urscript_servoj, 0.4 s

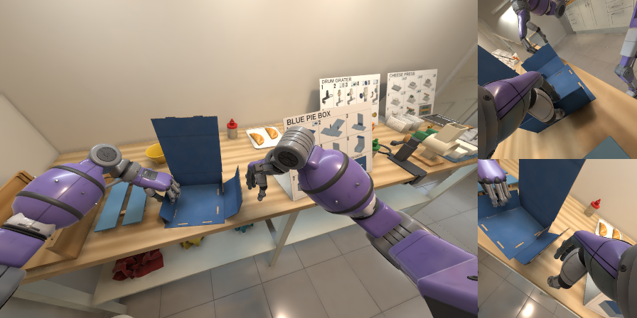R joints 51 38 -29 124 43 -97 40, 440 -147 101, -19 9 -98, 97 15 -18, 43, tips 15 19 124, 21 75 126, 4 79 125, -13 85 122. L joints 72 33 -47 70 95 -84 -77, 516 139 40, -1 -9 -100, 15 98 -9, 7, tips 16 -36 123, 21 -58 125, 4 -58 124, -12 -57 120. Torso joints 470. Base. Camera 148 -21 507, 73 -18 -66, -24 -97 0
servoj([0.8852, 0.6653, -0.4998, 2.1619, 0.7498, -1.6999, 0.6946]) # right
rq_move(140) # right
set_thumb([0.015, 0.019, 0.124]) # right
set_index([0.021, 0.075, 0.126]) # right
set_middle([0.004, 0.079, 0.125]) # right
set_ring([-0.013, 0.085, 0.122]) # right
servoj([1.2521, 0.5831, -0.8192, 1.2212, 1.6497, -1.4620, -1.3458]) # left
rq_move(236) # left
set_thumb([0.016, -0.036, 0.123]) # left
set_index([0.021, -0.058, 0.125]) # left
set_middle([0.004, -0.058, 0.124]) # left
set_ring([-0.012, -0.057, 0.120]) # left
set_torso([0.470])
set_base([0.000, 0.000, 0.0000])

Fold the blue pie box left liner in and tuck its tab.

servoj([0.8483, 0.6737, -0.5077, 2.1431, 0.7271, -1.6524, 0.6733]) # right
rq_move(145) # right
set_index([0.021, 0.074, 0.126]) # right
set_middle([0.004, 0.075, 0.125]) # right
set_ring([-0.013, 0.078, 0.122]) # right
servoj([1.2510, 0.5820, -0.8204, 1.2187, 1.6478, -1.4600, -1.3463]) # left
rq_move(255) # left
set_thumb([0.019, -0.062, 0.112]) # left
set_index([0.019, -0.040, 0.117]) # left
set_middle([0.005, -0.050, 0.121]) # left
set_ring([-0.012, -0.054, 0.119]) # left
set_base([0.000, 0.000, 0.0002])
